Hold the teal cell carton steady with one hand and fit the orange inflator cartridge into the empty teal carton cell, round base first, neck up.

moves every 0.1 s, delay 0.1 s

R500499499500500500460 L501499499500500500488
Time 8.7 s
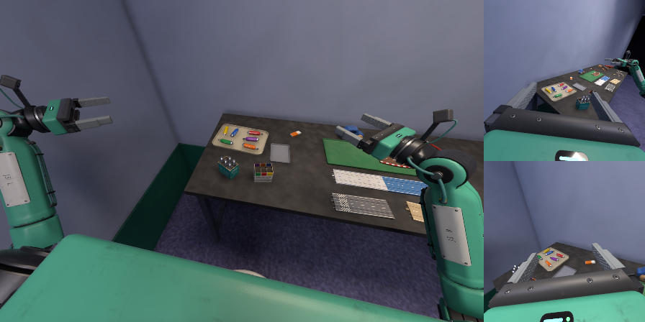C548 R580571350451507587587497550110e629630238 L401566360586510550550503413110e370627270

R498502501499499499460 L504501498500500501500
R494505504499498498460 L510505497499499502500
R486512511497496497460 L520512495497498503500
R478520518495494495474 L531519492495497505500
R473526523493493493500 L538524491494496507500
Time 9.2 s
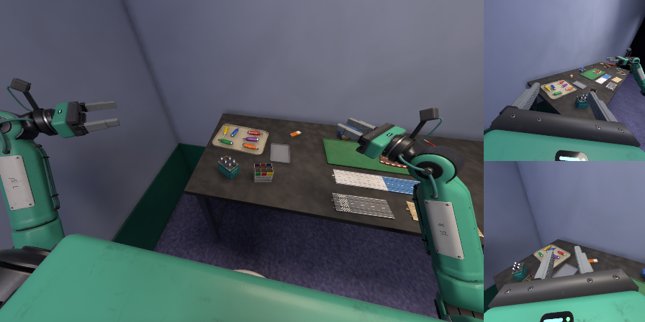C548 R575575354447511584585496553036e629630240 L407570359585514551551502414098e371628268

R470528524493492492500 L542526490494496507500
R470528524493491492500 L543526490494496507500
R470528525492491492500 L543527490493496507500
R470528525492491492500 L542527490493496507500e501502492
R469528524493491492500 L542526489494496507500e502502496
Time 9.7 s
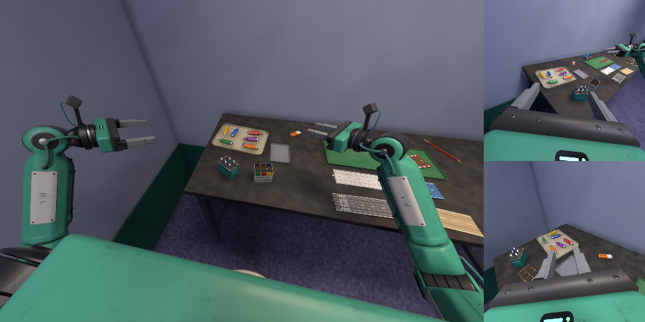C548 R559589367438530573575493566036e625627256 L428584354578531554558499418098e371631260

R470528524493490493500 L542526489494496508500e500500499
R470528524493490493500 L543526489494496508500e500499504
R470528524493490493500 L542527490493495507500
R470529523493491493500 L542527490493495507500
R471529522493491493500 L541528491494495507500
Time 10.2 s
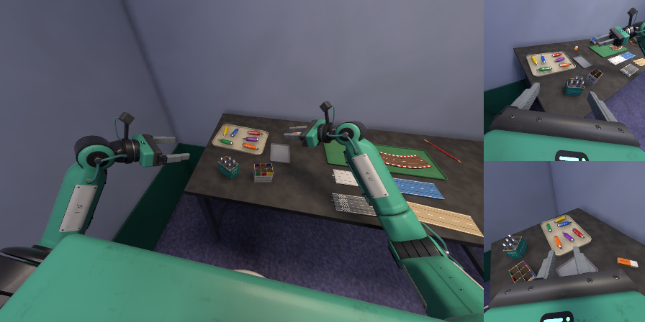C548 R543605381432547556560493579036e617623273 L451599349568548556564498424098e372632260

R472530520493490493500 L540529493494496507500e518510520
R473532519493490493500 L537533496494496507500e524514520
R473535516493490493500 L535536500494495507500e528516519
R476535512494491494500 L528537504494495507500e527516515
R480532508495492495500 L521534507495496506500
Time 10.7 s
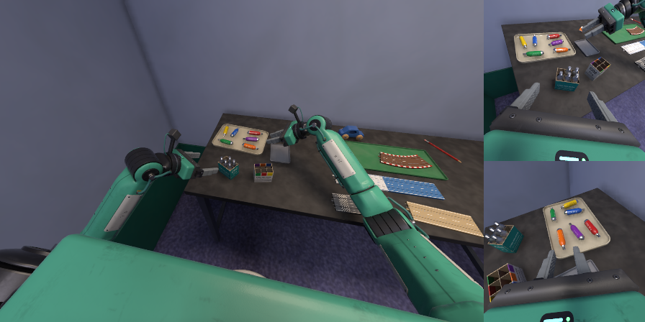C548 R528622391430561537544497590036e604618288 L470616347556562555571499430098e382637268

R485525504496493496500 L513527507496497505500
R490517501497496497500 L507518505497498504500
R496508500499498498500 L503509503
hold
R501499499500500500500 L501500499
